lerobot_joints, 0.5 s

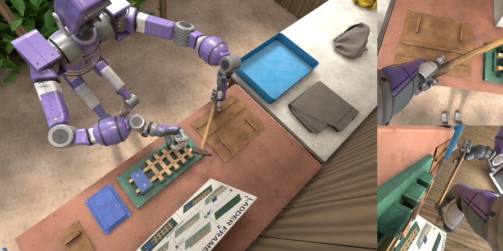R joints 101 31 -76 95 -9 -37 -3, 724 -30 893, 97 -21 -15, 22 97 4, 0, tips 17 40 107, 19 51 108, 6 44 68, -10 42 60. L joints 118 37 -65 49 90 -95 46, 632 236 868, -47 -58 -67, -69 -22 68, 0, tips 64 -97 78, 22 -39 64, 5 -41 52, -12 -40 46. Torso joints 275. Base. Camera 890 -285 1770, -23 36 -90, 74 67 8
{"right_j1.pos": 101.1, "right_j2.pos": 31.4, "right_j3.pos": -76.4, "right_j4.pos": 95.2, "right_j5.pos": -9.4, "right_j6.pos": -36.7, "right_j7.pos": -3.2, "right_grip.pos": 0, "right_thumb_x.pos": 17.1, "right_thumb_y.pos": 39.7, "right_thumb_z.pos": 106.5, "right_index_x.pos": 19.2, "right_index_y.pos": 50.6, "right_index_z.pos": 108.2, "right_middle_x.pos": 6.3, "right_middle_y.pos": 44.2, "right_middle_z.pos": 67.6, "right_ring_x.pos": -9.7, "right_ring_y.pos": 41.5, "right_ring_z.pos": 59.8, "left_j1.pos": 118.1, "left_j2.pos": 36.6, "left_j3.pos": -65.4, "left_j4.pos": 49.3, "left_j5.pos": 90.4, "left_j6.pos": -94.9, "left_j7.pos": 45.6, "left_grip.pos": 0, "left_thumb_x.pos": 64.0, "left_thumb_y.pos": -96.8, "left_thumb_z.pos": 78.2, "left_index_x.pos": 22.3, "left_index_y.pos": -38.8, "left_index_z.pos": 63.6, "left_middle_x.pos": 5.4, "left_middle_y.pos": -41.1, "left_middle_z.pos": 52.4, "left_ring_x.pos": -12.1, "left_ring_y.pos": -39.8, "left_ring_z.pos": 46.3, "t1.pos": 275.4, "forward.pos": 0.0, "left.pos": 0.0, "turn_left.pos": 0.0}

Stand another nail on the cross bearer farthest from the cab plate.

{"right_j1.pos": 98.8, "right_j2.pos": 26.0, "right_j3.pos": -77.0, "right_j4.pos": 85.7, "right_j5.pos": -16.7, "right_j6.pos": -32.4, "right_j7.pos": 1.5, "right_grip.pos": 0, "right_thumb_x.pos": 18.1, "right_thumb_y.pos": 42.4, "right_thumb_z.pos": 104.7, "right_index_x.pos": 20.2, "right_index_y.pos": 47.9, "right_index_z.pos": 106.7, "right_middle_x.pos": 6.2, "right_middle_y.pos": 44.4, "right_middle_z.pos": 68.0, "right_ring_x.pos": -9.7, "right_ring_y.pos": 41.5, "right_ring_z.pos": 59.3, "left_j1.pos": 117.4, "left_j2.pos": 37.8, "left_j3.pos": -65.2, "left_j4.pos": 50.8, "left_j5.pos": 91.6, "left_j6.pos": -93.5, "left_j7.pos": 45.6, "left_grip.pos": 0, "left_thumb_x.pos": 64.0, "left_thumb_y.pos": -95.8, "left_thumb_z.pos": 79.6, "left_index_x.pos": 22.4, "left_index_y.pos": -39.3, "left_index_z.pos": 58.5, "left_middle_x.pos": 5.1, "left_middle_y.pos": -44.7, "left_middle_z.pos": 52.2, "left_ring_x.pos": -12.2, "left_ring_y.pos": -42.1, "left_ring_z.pos": 46.3, "t1.pos": 274.3, "forward.pos": 0.0, "left.pos": 0.0, "turn_left.pos": 0.0}
